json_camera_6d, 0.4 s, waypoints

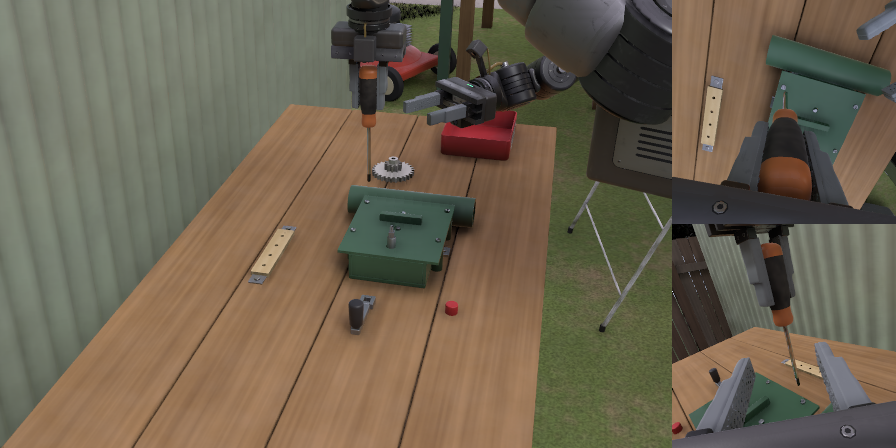R 146 -190 1409, -84 28 -47, -55 -41 73, 54. L 52 -199 1334, 1 88 48, 98 9 -19, 29. Base. Camera 721, -1 -87 -49
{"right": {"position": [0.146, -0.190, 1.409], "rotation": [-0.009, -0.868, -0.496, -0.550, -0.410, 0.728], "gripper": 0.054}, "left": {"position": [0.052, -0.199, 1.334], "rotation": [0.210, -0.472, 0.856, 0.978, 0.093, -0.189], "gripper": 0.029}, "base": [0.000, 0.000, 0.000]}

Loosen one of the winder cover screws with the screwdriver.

{"right": {"position": [0.146, -0.190, 1.410], "rotation": [-0.009, -0.868, -0.496, -0.550, -0.410, 0.728], "gripper": 0.054}, "left": {"position": [0.051, -0.192, 1.337], "rotation": [0.857, -0.240, 0.456, 0.515, 0.412, -0.751], "gripper": 0.000}, "base": [0.000, 0.000, 0.000]}
